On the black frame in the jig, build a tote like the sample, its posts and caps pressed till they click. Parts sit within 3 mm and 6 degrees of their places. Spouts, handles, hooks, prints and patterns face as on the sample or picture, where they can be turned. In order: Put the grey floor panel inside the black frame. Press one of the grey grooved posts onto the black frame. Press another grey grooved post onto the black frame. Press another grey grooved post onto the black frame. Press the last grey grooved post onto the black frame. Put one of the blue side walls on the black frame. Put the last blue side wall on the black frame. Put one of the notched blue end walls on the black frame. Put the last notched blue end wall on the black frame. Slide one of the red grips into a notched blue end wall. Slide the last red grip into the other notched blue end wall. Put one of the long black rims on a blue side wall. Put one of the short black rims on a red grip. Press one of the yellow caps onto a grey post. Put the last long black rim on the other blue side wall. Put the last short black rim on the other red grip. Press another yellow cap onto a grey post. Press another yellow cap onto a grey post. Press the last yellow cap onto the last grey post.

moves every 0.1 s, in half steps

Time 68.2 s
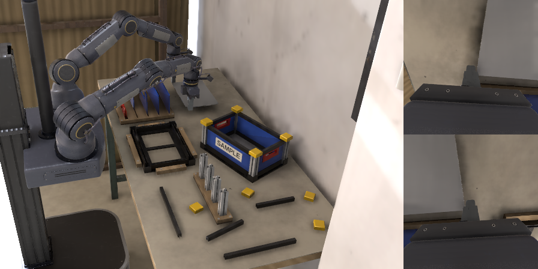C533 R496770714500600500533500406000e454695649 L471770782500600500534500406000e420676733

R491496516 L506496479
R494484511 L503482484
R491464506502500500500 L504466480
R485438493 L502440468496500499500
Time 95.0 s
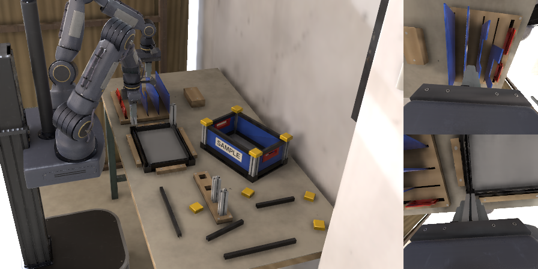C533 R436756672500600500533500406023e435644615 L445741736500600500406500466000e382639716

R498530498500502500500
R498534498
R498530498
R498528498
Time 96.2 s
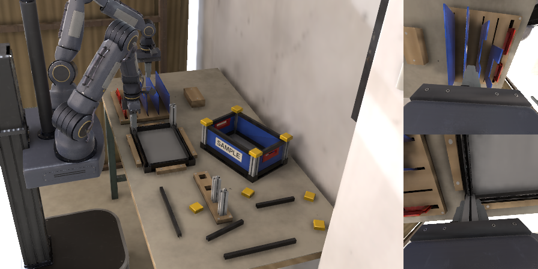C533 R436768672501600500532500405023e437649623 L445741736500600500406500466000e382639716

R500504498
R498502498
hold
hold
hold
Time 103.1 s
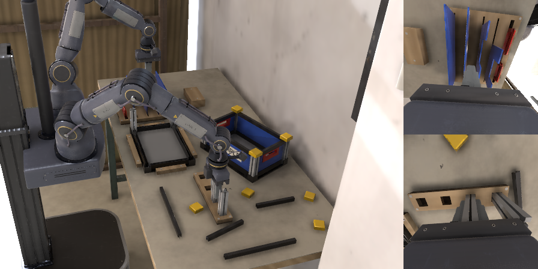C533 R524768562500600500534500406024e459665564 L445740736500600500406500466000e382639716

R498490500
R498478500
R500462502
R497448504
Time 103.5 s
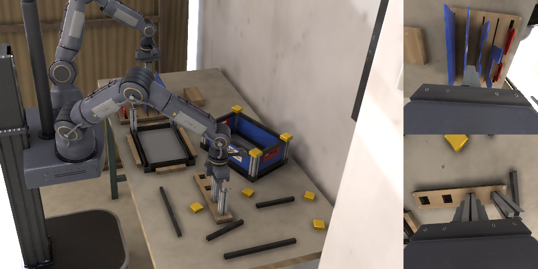C533 R524765562500600500534500406023e457663564 L445740736500600500406500466000e382639716

R490450518
R478460547
R470474569
R465486585
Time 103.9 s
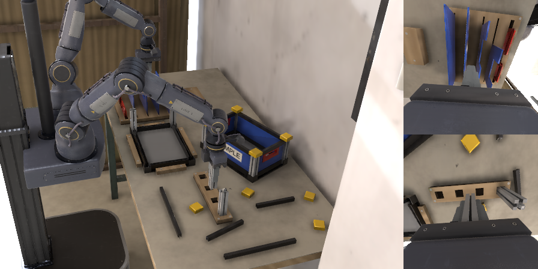C533 R520755571500600500534500406023e452657567 L445740736500600500406500466000e382639716

R461494592
R461496592500502500500
R462500590
R462502590
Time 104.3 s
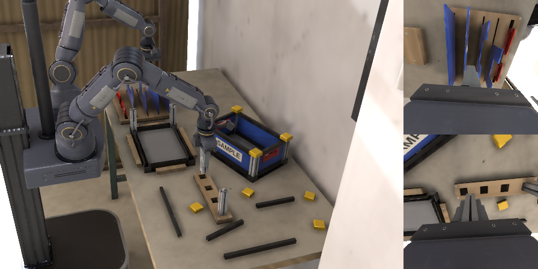C533 R513754589500600500533500406023e449652574 L445740736500600500406500466000e382639716

R461502592
R461502592
R464504587
R466504579
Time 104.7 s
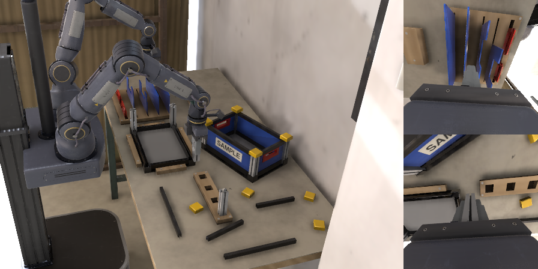C533 R505755609500600500533500406023e449650582 L445741736500600500406500466000e382639716

R473502562
R482500539
R490500520
hold
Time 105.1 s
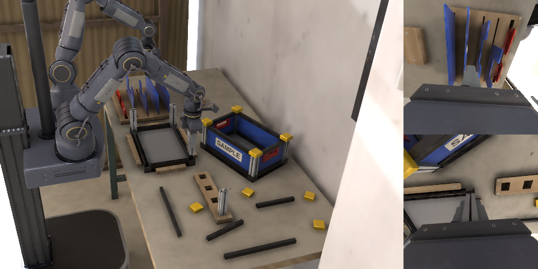C533 R500756621500600500533500406023e449649586 L445741736500600500406500466000e382639716

R498498500
hold
hold
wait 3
R498516500
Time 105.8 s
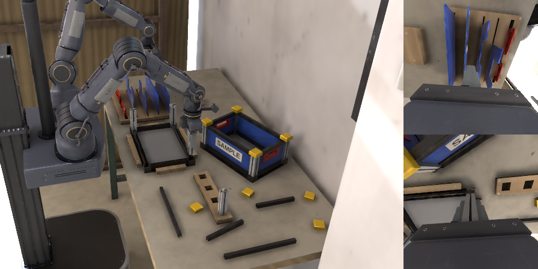C533 R500756622500600500533500406023e449649586 L445741736500600500406500466000e382639716

R498534500
R498536498
R498530498
R498528500
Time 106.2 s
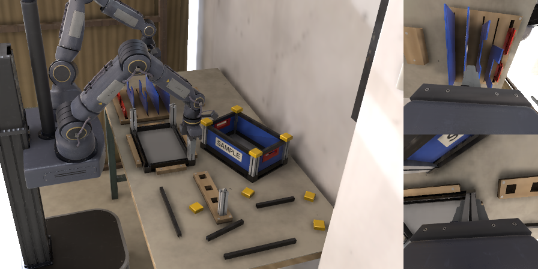C533 R500763621500600500533500406023e452652588 L445741736500600500406500466000e382639716

R498528500
R500528500
R498526500
R498528500
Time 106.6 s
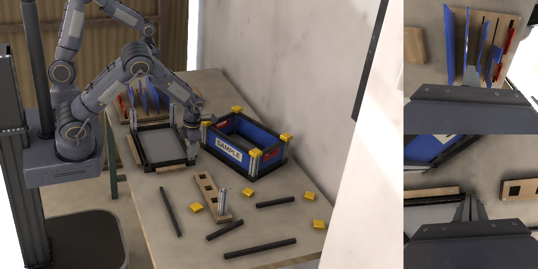C533 R500768622500600500533500406023e454654589 L444740736500600500406500466000e382639716

R498534498
R498536498
R498530498
R496516497
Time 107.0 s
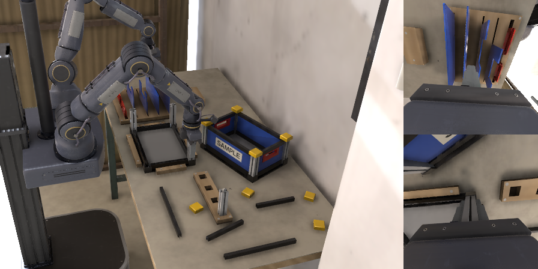C533 R500768622501600500533500405024e455654589 L444741736500600500406500466000e382639717

R496504497
R496500497
hold
hold
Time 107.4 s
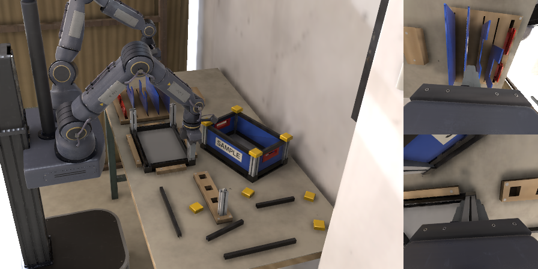C533 R500768622501600500533500405023e454654589 L445741736500600500406500466000e382640716

hold
R498500500500500502521
R498498500
hold
R498496500
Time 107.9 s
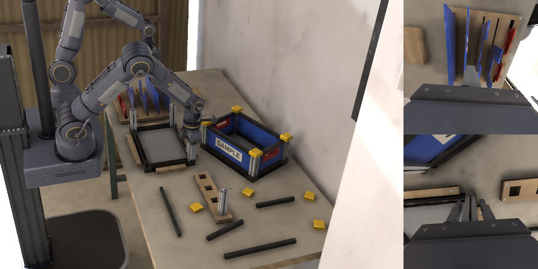C533 R500768622500600500533500405043e454654589 L445740736500600500406500466000e382639716

hold
R498492500
R498480498
R498464500
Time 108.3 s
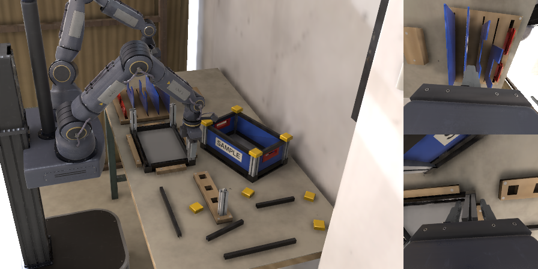C533 R500765621500600500533500405044e453653589 L445740736500600500406500466000e382639716

R498438500
R500414500
R498414500
R499426494
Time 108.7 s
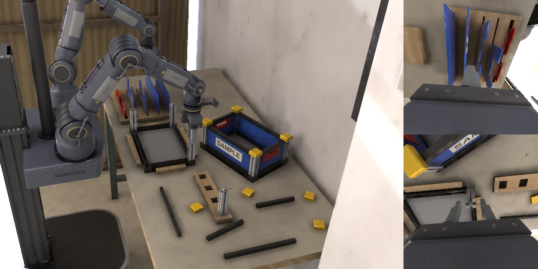C533 R500748621500600500533500405044e446647585 L445740736500600500406500466000e382639716

R510444471
R519460445
R527476424
R534486411
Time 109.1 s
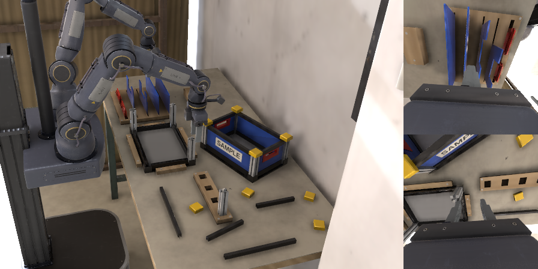C533 R505740608500600500533500405044e442645580 L445740736500600500406500466000e382639716

R536492403
R536494399
R536496401
R535498405
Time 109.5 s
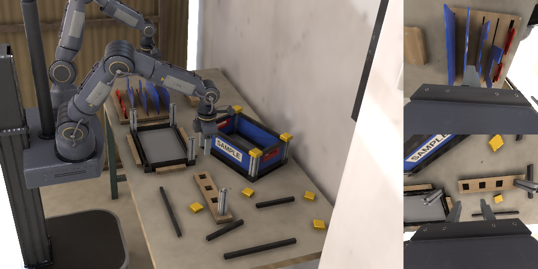C533 R513739589500600500533500405044e443647574 L445740736500600500406500466000e382639716

R536498403
R536500403e522526470
R536504403
R536506403
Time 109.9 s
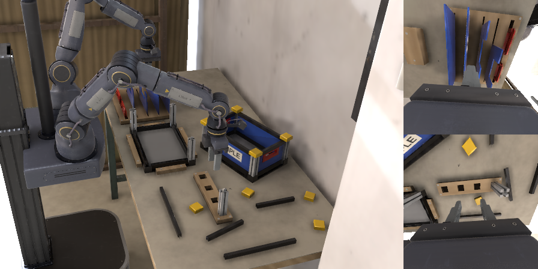C533 R522740565500600500533500405044e448653567 L445740736500600500406500466000e382639716

R536508403
R532514411
R526524430498498498500
R518536449
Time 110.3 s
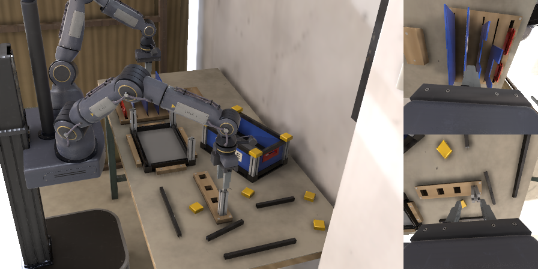C533 R528743549500600500533500406044e454661562 L445740736500600500406500466000e382639716

R507556475500500500500
R501574494
R498582502
R498578502
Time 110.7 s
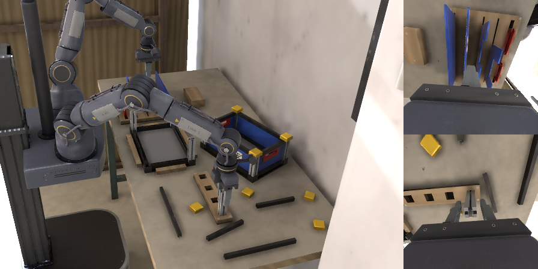C533 R530761546499600500533500406044e459669560 L445740736500600500406500466000e382639716

R498558502
R498534502
R498514502
hold
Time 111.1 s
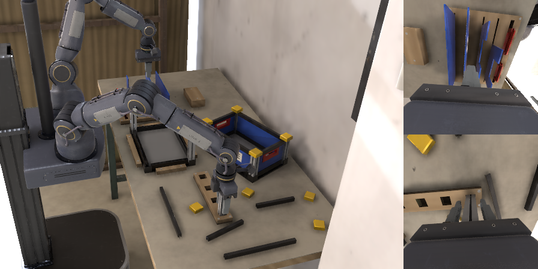C533 R530768546500600500533500406044e462672559 L445740736500600500406500466000e382639716

hold
hold
hold
R498498500
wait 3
R498498502500500500460
R498498502500500500460
R498498500500500500460
R498498500
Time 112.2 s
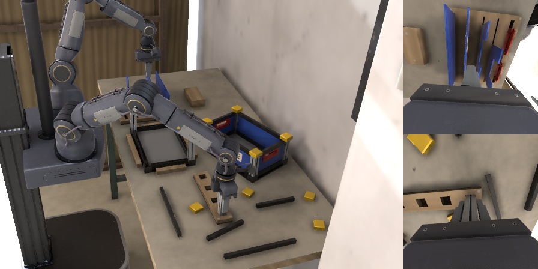C533 R530768545500600500533500406024e462672559 L445740736500600500406500466000e382639716

R498498502500500500471
R498498502
R498490500
R498474500
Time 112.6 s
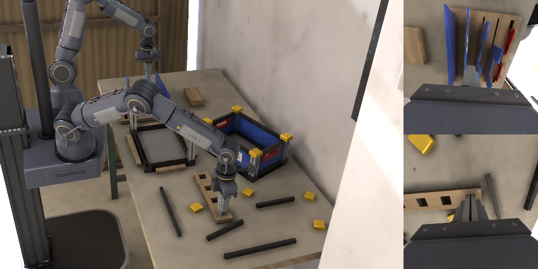C533 R530767545499600500533500406023e462672559 L445740736500600500406500466000e382639716

R495456503
R488444510
R469450524
R444468548
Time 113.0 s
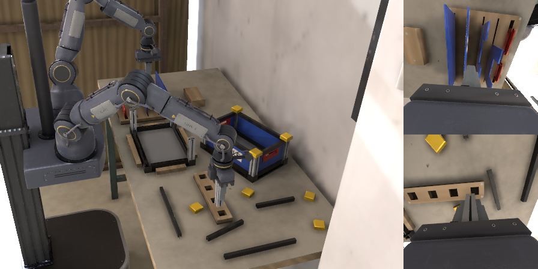C533 R525757549500600500533500406023e457665561 L445740736500600500406500466000e382639716

R426488563
R421496568
R419498567500500500500
R422498566
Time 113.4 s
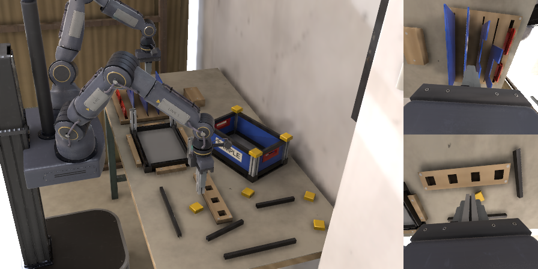C533 R508756564500600500533500406023e446652564 L445740736500600500406500466000e382639716

R419498567
R421498568
R421498568
R421500568
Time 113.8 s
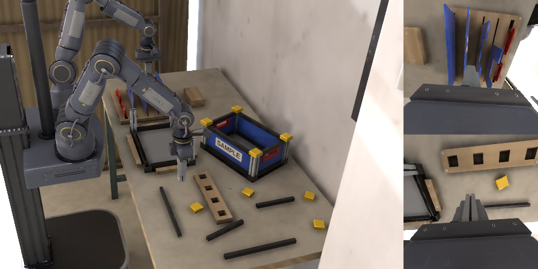C533 R491756579500600500533500406023e436644568 L445740736500600500406500466000e382639716

R421500568
R422498566
R422498566
R419498569
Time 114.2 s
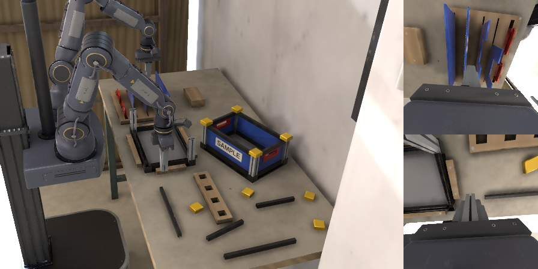C533 R476756592500600500533500406023e428640570 L445740736500600500406500466000e382639716

R424498564
R432500556
R444500544
R465498530
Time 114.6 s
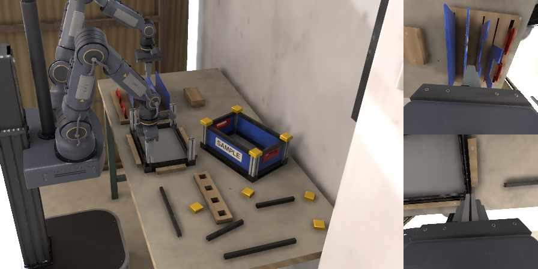C533 R460756606500600500533500406023e423638571 L445741736500600500406500466000e382639716

R480498516
hold
hold
hold
hold
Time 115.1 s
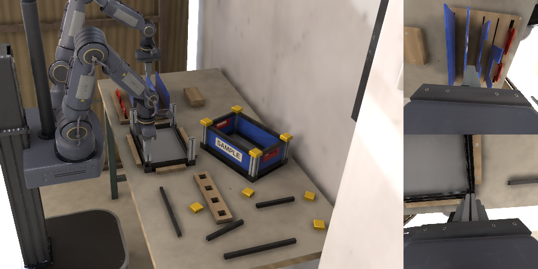C533 R459756607500600500533500406023e423638572 L445741736500600500406500466000e382639716

hold
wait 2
R498516500
R498534500
R500536500
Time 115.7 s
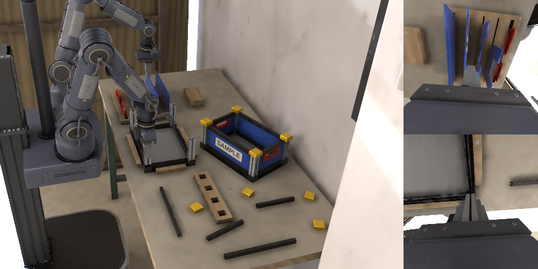C533 R459761607500600500533500406023e426638574 L445741736500600500406500466000e382639716

R500530500
R498526500
R498526500
R498526500
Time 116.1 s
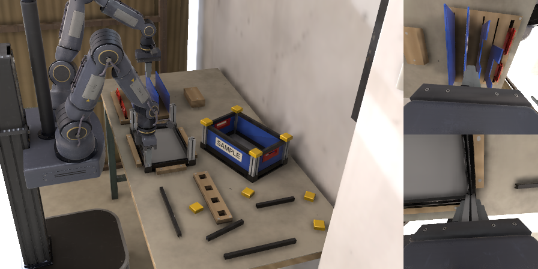C533 R459767607500600500533500406023e433641577 L445741736500600500406500466000e382639716

R498522500
R498520500
R498524500e526514511
R498526500e526514511
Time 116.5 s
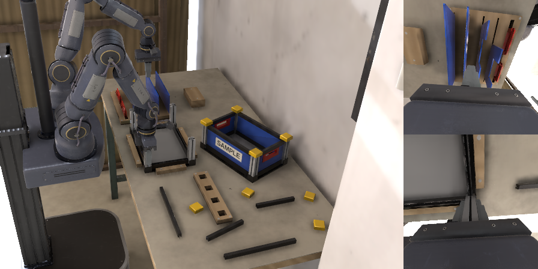C533 R459768607500600500533500406024e435641578 L445740736500600500406500466000e382639716

R498524500e522512513
R498516500e511508508
R498506500e504504503
R498504500e504502501
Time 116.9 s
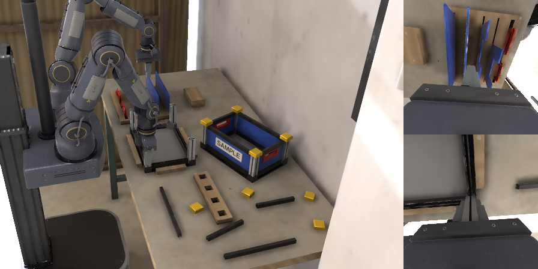C533 R459768607500600500533500406023e434641577 L445741736500600500406500466000e382640716

hold
hold
R498502500500500500521 L509500504500500500526
L524504511
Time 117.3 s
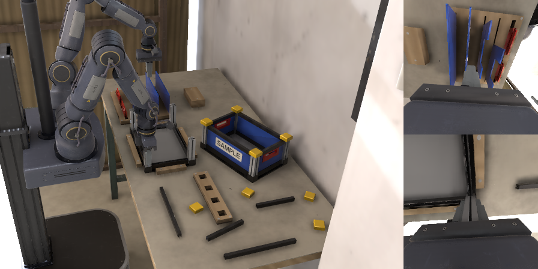C533 R459768607500600500533500406023e434641577 L447741737500600500406500466000e383640717

R498500500 L545512519
L560518526500502500500e566526505
R498498500 L558534526
R498494500 L541548518
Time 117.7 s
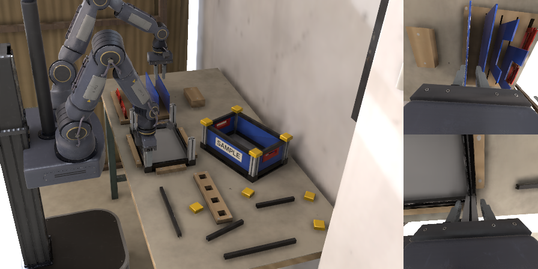C533 R459768607500600500533500406044e434641577 L459747742499600500406499467026e396645718

R498480500 L520558510
R498460500 L505560503
R498432500 L498544500
R498410500 L496528499
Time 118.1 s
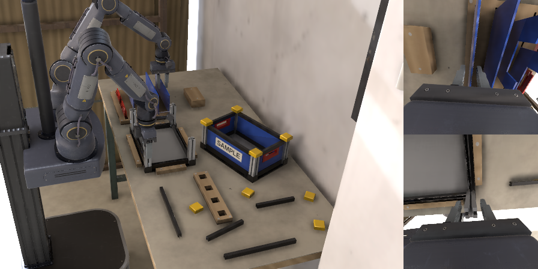C533 R459759607500600500533500406044e425638573 L460758743499600500406499467026e403650721

R498414498500502500500
R499428494500506502500 L498502498
R500450480500518502500
R501472464500530500500
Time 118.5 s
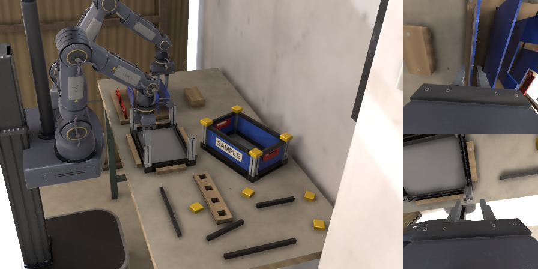C533 R459743605500600500527500404044e411636566 L460759743499600500406499467026e404651721

R501484455500536500500
R501490455500538500500
R501494455498538500500
R502494458498538500500
